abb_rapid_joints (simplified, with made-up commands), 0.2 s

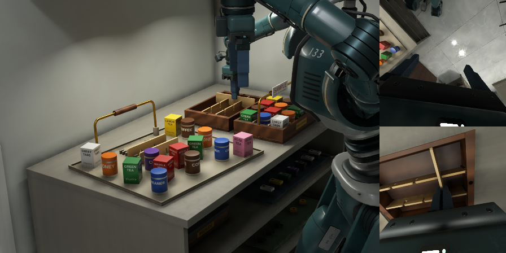R joints 41 100 -78 60 -62 65 -7, 205 -745 67, -1 1 -100, -63 -78 0, 4. L joints 148 57 -107 106 -51 111 -128, 334 269 437, 0 0 -100, 0 100 0, 110. Torso joints 434. Base. Camera 505 1489 776, -5 -94 -35, -100 7 -3
T_ROB_R: MoveAbsJ [40.9,100.2,-77.8,59.5,-62.5,64.6,-7.5], v10, fine, tool0;
T_ROB_R: g_MoveTo 3.7;
T_ROB_L: MoveAbsJ [147.9,56.6,-107.5,106.3,-50.5,111.3,-127.6], v10, fine, tool0;
T_ROB_L: g_MoveTo 110.0;
Set_torso [433.8];
Set_base [0.0,0.0,0.0];

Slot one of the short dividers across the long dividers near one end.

T_ROB_R: MoveAbsJ [40.6,99.5,-78.4,59.0,-62.1,63.8,-7.7], v40, fine, tool0;
T_ROB_R: g_MoveTo 0.0;
